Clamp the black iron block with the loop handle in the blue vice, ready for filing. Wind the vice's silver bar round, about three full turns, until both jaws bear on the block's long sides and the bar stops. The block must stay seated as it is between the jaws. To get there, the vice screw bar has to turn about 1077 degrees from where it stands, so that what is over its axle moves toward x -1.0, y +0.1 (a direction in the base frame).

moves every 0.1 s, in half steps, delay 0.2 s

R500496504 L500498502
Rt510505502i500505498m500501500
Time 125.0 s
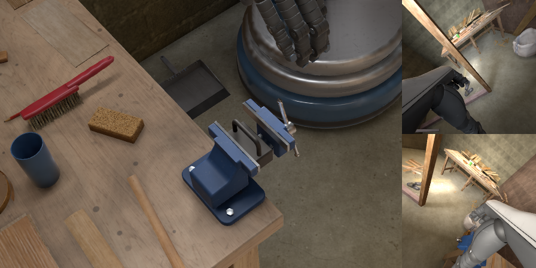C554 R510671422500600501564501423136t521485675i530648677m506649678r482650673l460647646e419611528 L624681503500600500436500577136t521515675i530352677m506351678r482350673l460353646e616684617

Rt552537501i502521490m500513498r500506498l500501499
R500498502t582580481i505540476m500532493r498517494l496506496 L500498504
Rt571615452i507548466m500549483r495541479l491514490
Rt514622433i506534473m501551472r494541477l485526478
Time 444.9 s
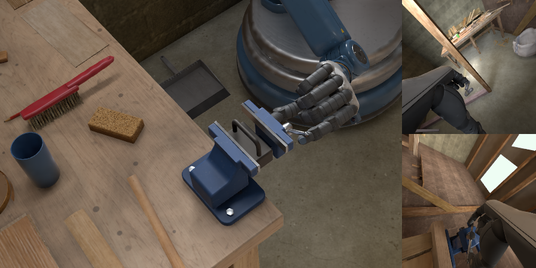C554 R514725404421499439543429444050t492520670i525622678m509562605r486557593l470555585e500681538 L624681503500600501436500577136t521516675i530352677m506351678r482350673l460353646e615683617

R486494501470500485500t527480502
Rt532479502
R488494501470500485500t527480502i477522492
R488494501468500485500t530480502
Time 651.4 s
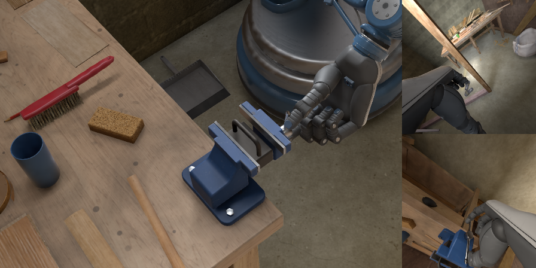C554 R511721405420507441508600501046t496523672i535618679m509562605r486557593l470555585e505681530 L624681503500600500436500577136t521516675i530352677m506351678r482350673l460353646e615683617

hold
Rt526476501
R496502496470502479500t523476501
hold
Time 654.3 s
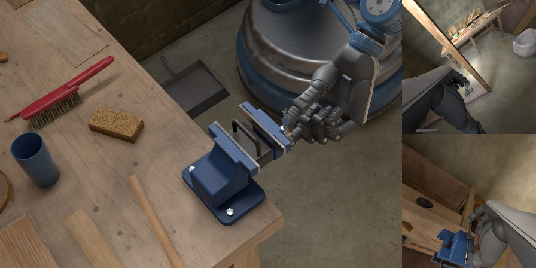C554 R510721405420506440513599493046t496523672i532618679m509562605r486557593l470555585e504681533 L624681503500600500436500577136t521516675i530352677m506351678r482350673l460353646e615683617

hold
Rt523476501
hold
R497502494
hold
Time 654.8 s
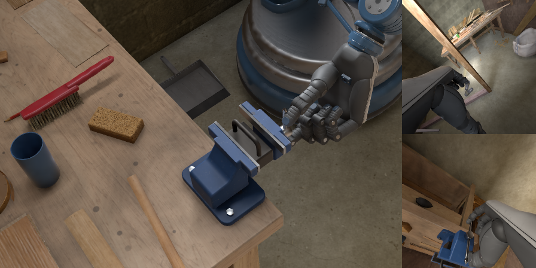C554 R510721405420506440514599492046t496523672i531618679m509562605r486557593l470555585e503681534 L624681503500600500436500577136t521516675i530352677m506351678r482350673l460353646e615683617

R497502494472502479500
hold
R496502496471500477500
hold
R496500496471500477500
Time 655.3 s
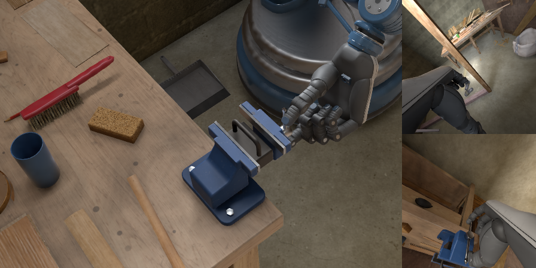C554 R510721405420506440514599491046t496522672i531618679m509562605r486557593l470555585e503681534 L624681503500600500436500577136t521516675i530352677m506351678r482350673l460353646e615683617

Rt526476501
R498500496471502477500t527476501
R498500496469502477500t523476501
Rt526476501
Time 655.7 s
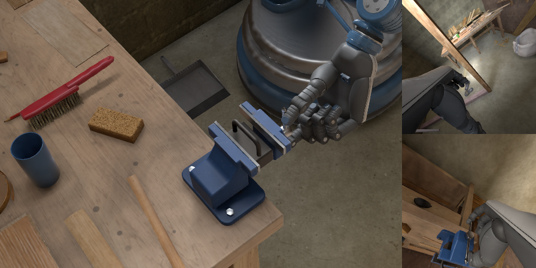C554 R510721405420506440515598490046t496523672i531618679m509562605r486557593l470555585e502681535 L624681503500600500436500577136t521516675i530352677m506351678r482350673l460353646e615683617

R496500496469500477500t524476501
Rt527475501
R496500496469502477500
R496500496469502475500
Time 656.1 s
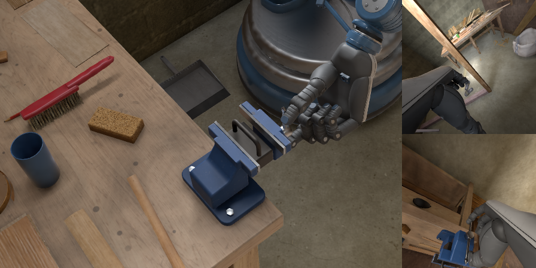C554 R510721405421506440516598488046t496523672i531618679m509562605r486557593l470555585e502681536 L624681503500600500436500577136t521516675i530352677m506351678r482350673l460353646e615683617

Rt524476501
R496500498469500475500t527475501
Rt523476501
R496498498469500475500t527475501
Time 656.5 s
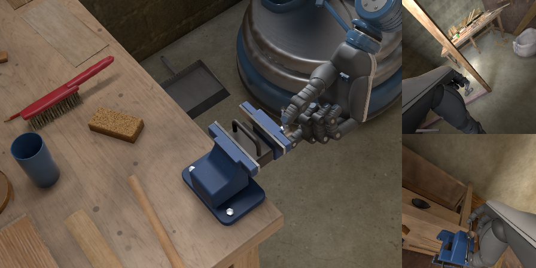C554 R510721405420506440517598487046t496523672i531618679m509562605r486557593l470555585e502681536 L624681503500600500436500577136t521516675i530352677m506351678r482350673l460353646e615683617

R496498498469502475500
R496498498469502475500t523476501
Rt524475501
R496498498469500475500t527475501
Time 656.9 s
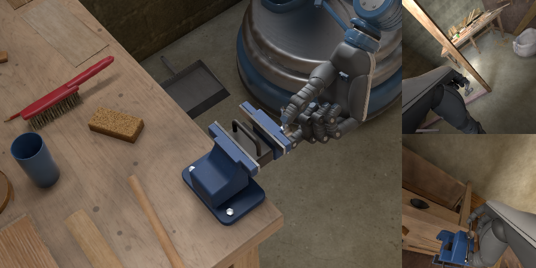C554 R510721405420506440518597485045t495524672i531618679m509562605r486557593l470555585e501682537 L624681503500600501436500577136t521516675i530352677m506351678r482350673l460353646e615683617

Rt528475501
R496500498469502475500t524476501
R496500498469502475500t527475501
R496500498469500475500
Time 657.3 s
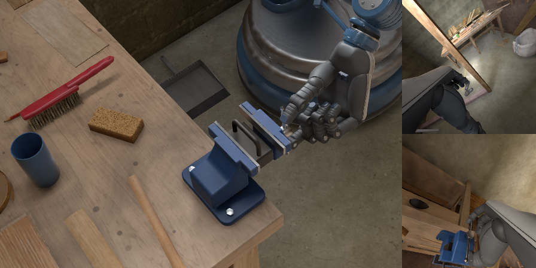C554 R510721405421506439519597484045t495524671i531619679m509562605r486557593l470555585e501682538 L624681503500600500436500577136t521516675i530352677m506351678r482350673l460353646e615683617

R496500498469500475500t523476501
Rt524476501
R496500498469502475500t527476502
Rt528475502
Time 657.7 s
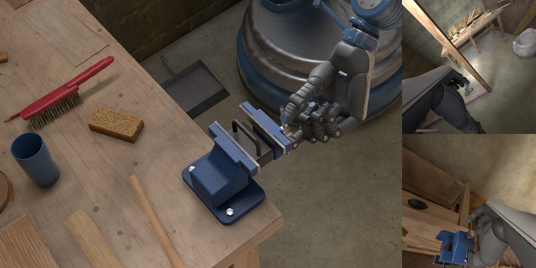C554 R510721405421506439520596483045t495524671i531619679m509562605r486557593l470555585e501682538 L624681503500600500436500577136t521516675i530352677m506351678r482350673l460353646e615683617

R496500498469500475500t524475502
Rt525475501
hold
R496498496471502475500
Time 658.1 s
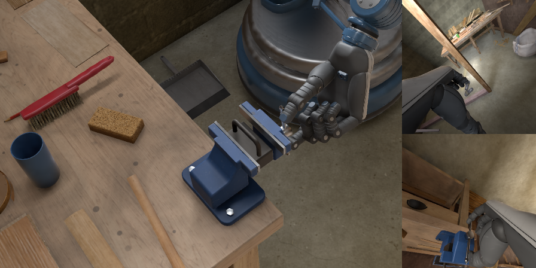C554 R510721406421505439521596481045t495524671i531619679m509562605r486557593l470555585e501682539 L624681503500600500436500577136t521516675i530352677m506351678r482350673l460353646e615683617

hold
R496500496471500475500
R496500496469500475500
Rt528475502
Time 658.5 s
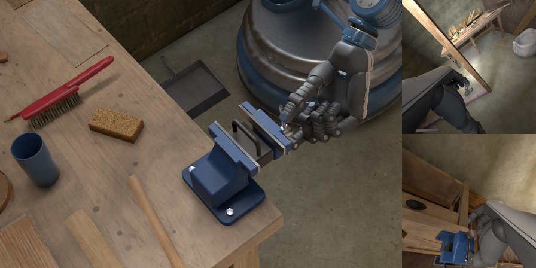C554 R510721405421505439522595480045t495524671i531619679m509562605r486557593l470555585e501682539 L624681503500600500436500577136t521516675i530352677m506351678r482350673l460353646e615683617

R496500496471502475500
hold
R496500496471500475500
R496500496471500475500
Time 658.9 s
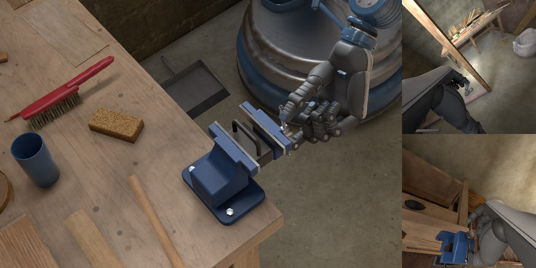C554 R510721406421505439522595478045t495524671i531619679m509562605r486557593l470555585e500682540 L624681503500600500436500577136t521516675i530352677m506351678r482350673l460353646e615683617

R496498496471500475500t527475501
R496498496471502475500t528475501
R496500496471500475500
R496500496471500475500
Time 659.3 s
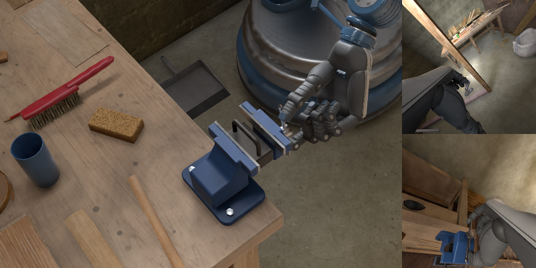C554 R510721406421505439523594477045t495524671i531619679m509562605r486557593l470555585e500682540 L624681503500600500436500577136t521516675i530352677m506351678r482350673l460353646e615683617

R496500496471500475500t528475502
R496500496471502473500t529475502
hold
R496500496471500475500
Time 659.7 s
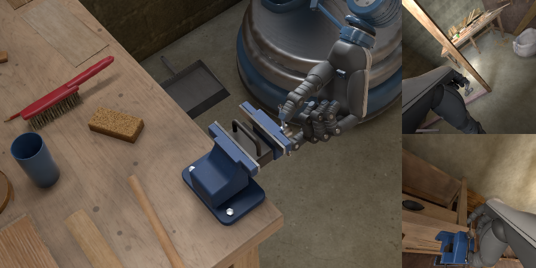C554 R510721406421505439524594476045t495524671i531619679m509562605r486557593l470555585e500682541 L624681503500600500436500577136t521516675i530352677m506351678r482350673l460353646e615683617

R496500496471500475500
R496498496471500473500
hold
R496500496471500473500
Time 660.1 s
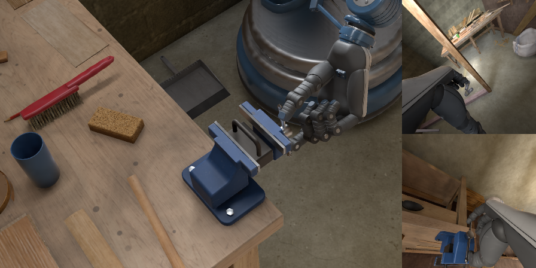C554 R510721406421504439525593474045t495524671i531619679m509562605r486557593l470555585e500682541 L624681503500600500436500577136t521516675i530352677m506351678r482350673l460353646e615683617

hold
hold
R496500496471502473500
hold
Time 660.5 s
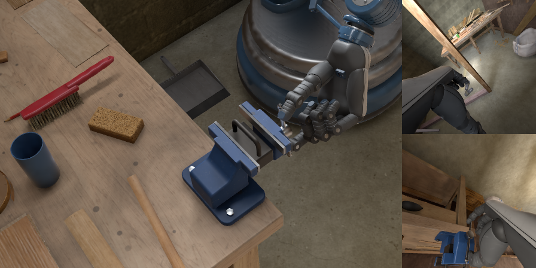C554 R510721406421504438526593473045t495524671i531619679m509562605r486557593l470555585e499682542 L624681503500600500436500577136t521516675i530352677m506351678r482350673l460353646e615683617

R496498496471500473500t529475502
hold
R496498496471500475500
R496498496471500473500
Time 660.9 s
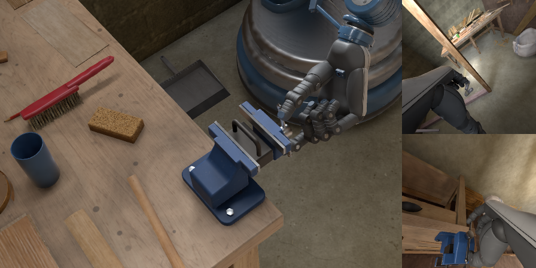C554 R510721406421504439527592472045t495524671i531619679m509562605r486557593l470555585e499682542 L624681503500600500436500577136t521516675i530352677m506351678r482350673l460353646e615683617

hold
R496498496471500473500
hold
hold
